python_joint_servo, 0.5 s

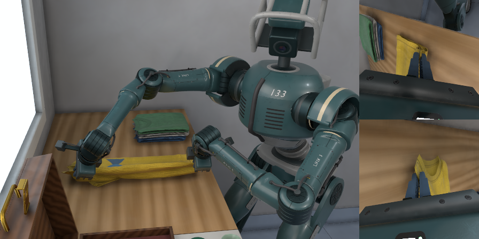R joints 97 14 -124 50 -99 92 58, 617 -301 53, 2 -66 -75, -40 -69 60, 5. L joints 65 16 -76 111 90 -69 56, 281 -112 55, -33 -57 -76, 40 64 -66, 4. Torso joints 256. Base. Camera 1071 750 716, -58 -71 -40, -78 63 2
right.servo_j([1.700, 0.245, -2.168, 0.880, -1.722, 1.611, 1.015])
right.gripper.move(0.005)
left.servo_j([1.127, 0.286, -1.322, 1.940, 1.573, -1.204, 0.986])
left.gripper.move(0.004)
torso.move(0.256)
base.move(0.000, 0.000, 0.000)

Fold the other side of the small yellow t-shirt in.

right.servo_j([1.633, 0.148, -2.168, 0.756, -1.747, 1.579, 1.009])
right.gripper.move(0.006)
left.servo_j([1.108, 0.367, -1.336, 1.930, 1.605, -1.187, 0.886])
left.gripper.move(0.006)
